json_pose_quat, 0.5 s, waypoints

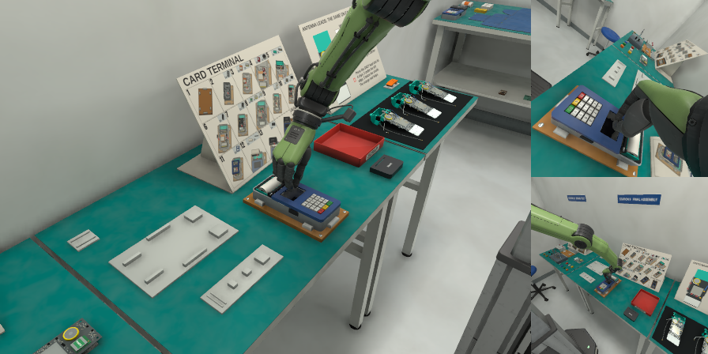R -53 -556 887, -1 -1 -100, 100 8 -1, 0, tips 16 40 123, 16 55 124, 6 44 69, -10 40 62. Base. Camera 550 -73 1443, -60 -56 -57, -69 73 0
{"arm": {"position": [-0.053, -0.556, 0.887], "rotation": [0.003, 0.678, 0.735, -0.008], "gripper": 0.000, "thumb": [0.016, 0.040, 0.123], "index": [0.016, 0.055, 0.124], "middle": [0.006, 0.044, 0.069], "ring": [-0.010, 0.040, 0.062]}, "base": [0.000, 0.000, 0.000]}

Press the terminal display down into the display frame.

{"arm": {"position": [-0.053, -0.556, 0.881], "gripper": 0.001, "thumb": [0.015, 0.035, 0.125], "index": [0.015, 0.058, 0.126], "middle": [0.006, 0.044, 0.075], "ring": [-0.010, 0.040, 0.066]}}
